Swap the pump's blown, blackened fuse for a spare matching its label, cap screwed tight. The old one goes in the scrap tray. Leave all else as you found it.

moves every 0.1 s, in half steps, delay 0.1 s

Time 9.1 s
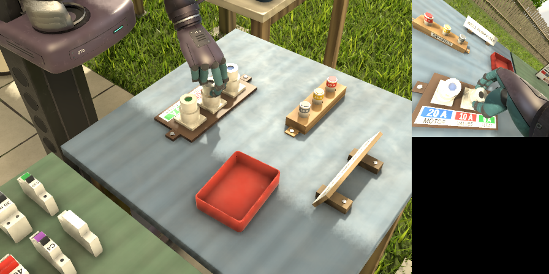C545 R496649441499600499559500419025t515526624i524565625m507567625r490542556l478542551e446529507

R496500499501442499500e450470379
R496500499501446499500
R496498499501448499500t504540482i497480493r500501500e457488404
R496498499501448499500
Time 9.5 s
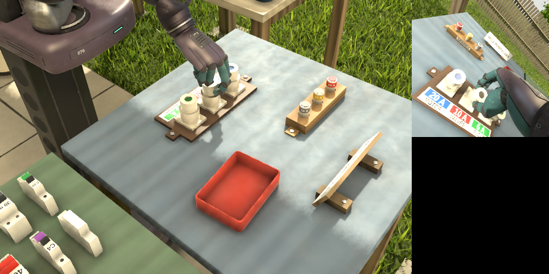C545 R496649441499600499584500445025t514526624i524565625m507567625r490542556l478542551e437523486

R496498499501446499500e470498426
R499498499501444499500
R497498500501442499500
R497498500503442500500e506508470
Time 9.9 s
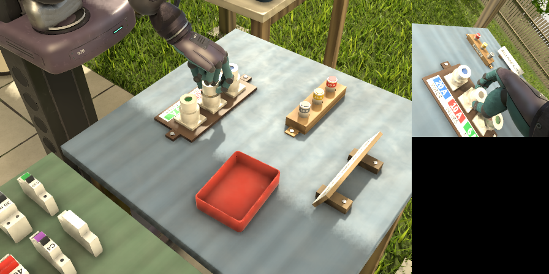C545 R496648441500600499598500480025t515526624i525565625m507567625r490543556l478542551e431522471

R499498499501432501500
R499498499501410501500
R497498500500388500500
R497500500500376500500t505541481
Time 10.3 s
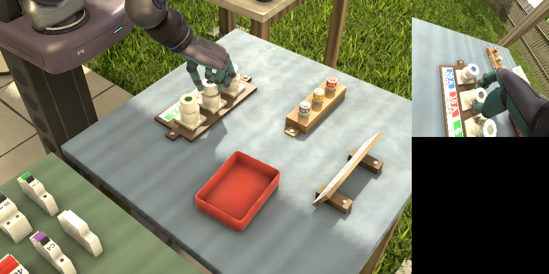C545 R496648441500600499595500531025t515525624i525565625m507566625r490543556l478542551e435525465

R497500500501372501500
R497500500501370501500
R497500500501370501500
R497500500500370500500
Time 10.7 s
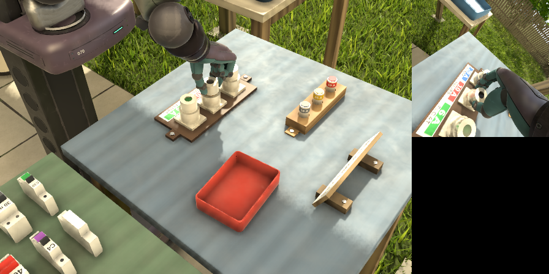C545 R496648441501600500554500584025t516526624i525565625m507567625r490543556l478542551e443530459

R497500500500370500500
R499500499500370500500e574544511
R499500499500370503500e587542550
R500500500500370503500e592540586
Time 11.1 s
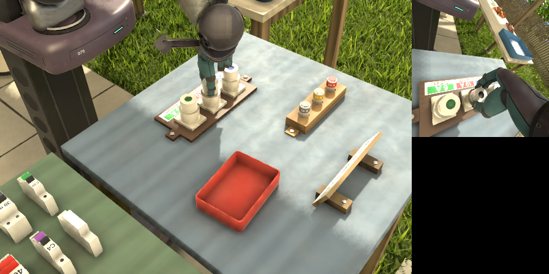C545 R496648441501600500469500595025t515526624i525565625m507567625r490543556l478542551e457539458

R500500500499370501500e585538609
R499500501500374500500e573534631
R499500501500374500500e566540660
R499500501500372500500e553550686
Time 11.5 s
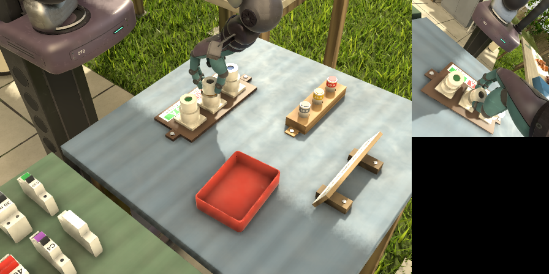C545 R496648440501600501411500546025t516526624i525565625m507566625r490543556l478542551e470545479

R499498501499370501500e534556698
R499498501499370501500e508556694
R499498501500370500500e483546676
R499498501499368499500e461534656
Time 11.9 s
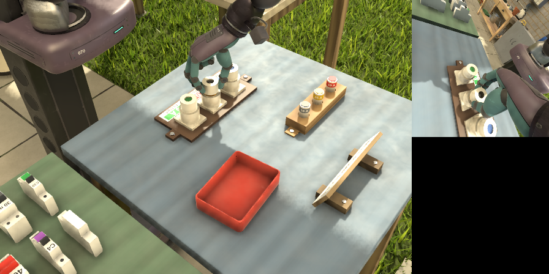C545 R496648440500600501402500480025t516526624i525565625m507566625r490543556l478542551e474552504

R499498501499374499500e448520631
R499498501499390499500e448518607
R499498501499416499500t502526491i497488496m498487495e460518580
R499498501499450499500t500505499i499498499m500497499
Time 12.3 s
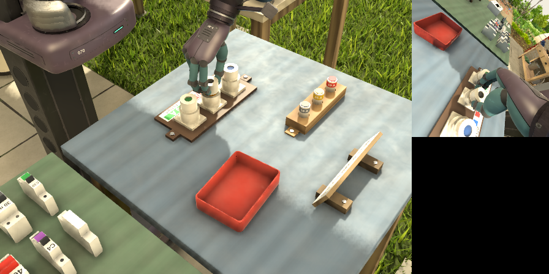C545 R496648440499600501439500421025t517526624i525565625m507566625r490543556l478542551e467556527

R499498501499476499500t499498500i500501500m500502500e489516530
Rt498496500i500503500m501504500
Rt498492500i500507500m501508500r500499501l500499501
Rt497492500i499509500m500509500r500500503
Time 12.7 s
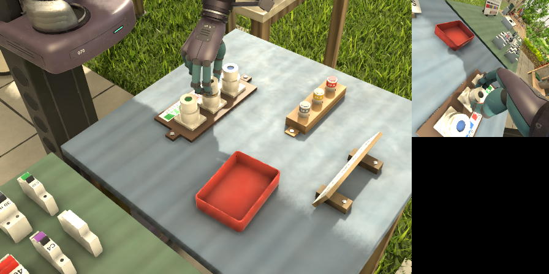C545 R496648441499600500453500412031t517523624i525569625m507569625r490543556l478542551e464558534

Rt498496500i499506500m499505500r500499505l501498505
Rt499500500i499502500m499501500r500497505l501499504
R497500500500508500500r500498506
R497498500500528500500i500499500m500499500r500500503l501499503e525546512
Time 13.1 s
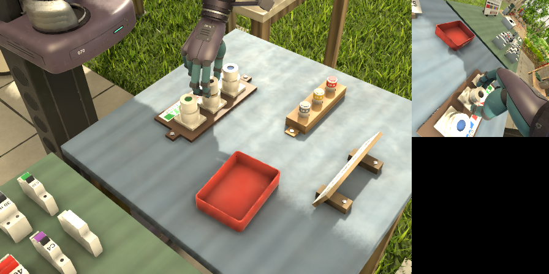C545 R496648441500600500452500412043t515518624i524575625m506576625r490540562l478540555e464559534

R499498499500558500500t500501500r500501503l501499503e550590513
R499498499500592500500r500500502e573622496
R499498499500616500500l500500502
R499498499500628500500r500499501e581576422
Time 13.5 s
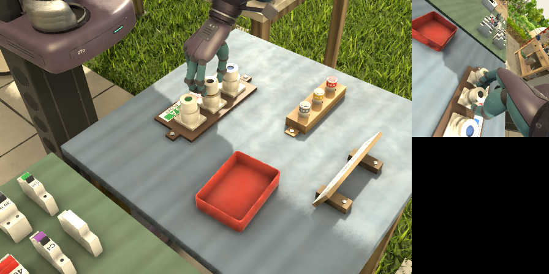C545 R496648441500600500417500444041t515518624i524575625m506575625r490541565l479539558e475576533

R499498499501634499500e570532396
R496496499501636499500
R496496499501636499500e544484380
R496496499503636500500e522444374
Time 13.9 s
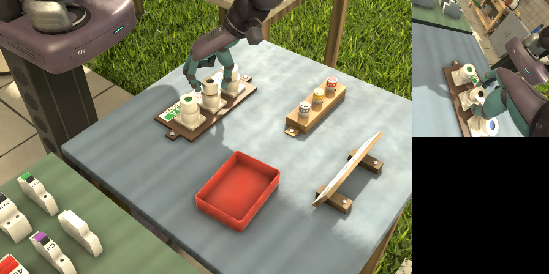C545 R496648441500600499402500522041t515518624i524575625m506575625r490540566l479539559e486580515

R496496499503636500500e499408367
R496496499501636499500e475386367
R496496499501636499500e460390383
R499494501501636499500e458410413
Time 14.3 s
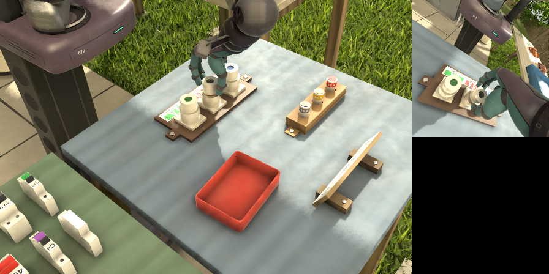C545 R496648440500600499441501581041t515518624i524575625m507575625r490540566l479539559e485568499

R499496501501634499500
R499496501501634499500
R497498500500634500500
R496498499500636500500
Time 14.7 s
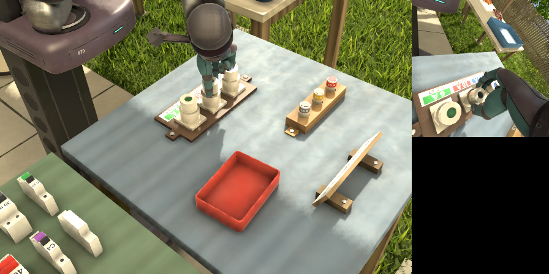C545 R497647441500600500519500598041t515518624i524575625m507575625r490540566l479539559e479555488

R496498499501634499500
R497498500500634497500e465466563
R497498500499634499500
R497498500500634500500
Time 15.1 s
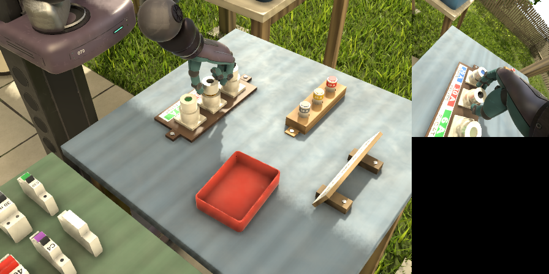C545 R497647441500600500590500544041t515518624i524575625m507575625r490540566l479539559e472547498

R497498500500634500500e450484614
R496498499500634500500e451502631
R497498500499628499500e451522640
R497496500497610500500
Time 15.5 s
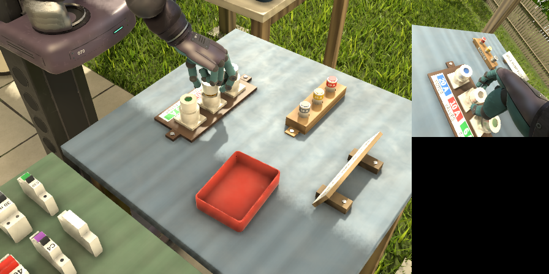C545 R496648440499600501596501474041t515518624i524575625m507575625r490540566l479539559e466545512

R499498501497592500500
R500498500497580500500e462512566
R501498499497572500500e479532568
R503496500496568499500e501578588
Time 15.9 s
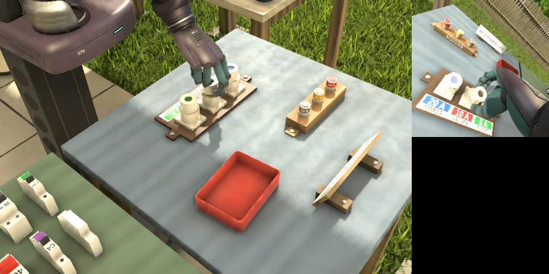C545 R496648441500600501567501425041t515518624i524575625m507575625r490540566l479539559e458547529

R501496499497556500500t500505500i500495500m500495500
R500498500499536499500
R499500499500518500500i500495500m500495500
Rt500504500i500495500m500495500
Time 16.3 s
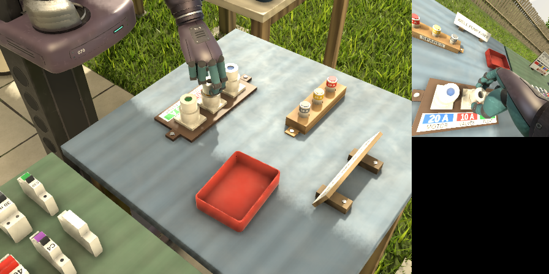C545 R496647441500600500541500409033t515522624i524570625m506570625r490540566l479539559e459560542

R497498500500502500500t500499500i500495500m500495500
Ri500495500m500495500
R497500500t500505499i499498499m500498499
Rt501515497i499493498m499494497r500500498l500501498
R497500500500490500500t502524493i498489496m499490495r500500497l501500497
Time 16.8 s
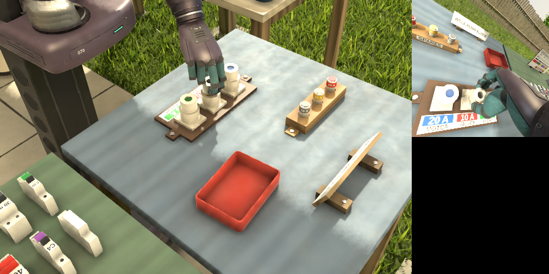C545 R496647440500600500540500408030t515523624i524567626m507568626r490540566l479539559e459561542

R497498500500468500500t502526492i498487496m499488495l501501497e488440457
R497500500503448500500i498487496m500487495r500500497l501501498e488420433
R496498499503434500500t501520494i499488497m500489496r500500497l501501498e502436432
R496498499500426500500t500516496i499491498m500491497l500500498
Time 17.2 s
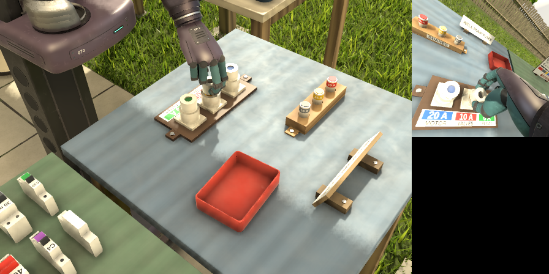C545 R496647441500600500554500416026t516525624i523567625m506567625r490540563l479540556e458554536

R497498500499420499500t500519495i499489497m500490497r500500497l500500498e531484442
R497498500499406499500t500522493i498488496m500488496l500500498
R497498500500388500500t500524493i498487496r500501497l500501498e555490398
R499498499501374499500l500501498
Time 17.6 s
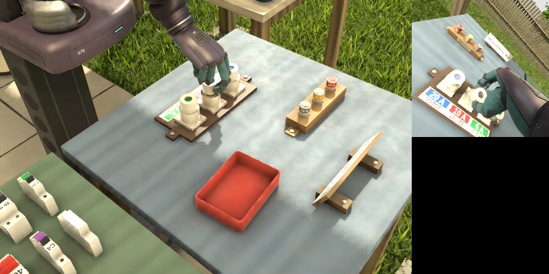C545 R496647441499600500590501457026t515525624i524566625m506567625r490540559l479540553e464548520

R497498497501368499500r500501498e556502373
R496498499501366499500r500501498l500501499
R496498499501366499500
R497498497503366500500e541530410
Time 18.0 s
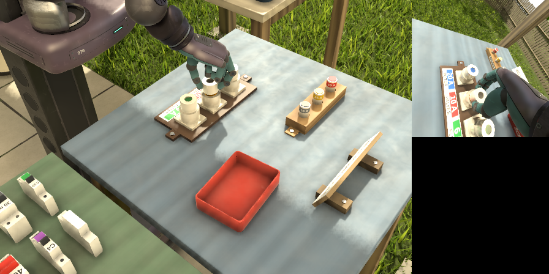C545 R496647441500600499594501534026t515524624i524565625m506566625r490541557l478541551e473549500

R497498497501366501500t501525492r499502499
R497498497501366501500
R497498497501368501500
R499498499501368501500e527538482
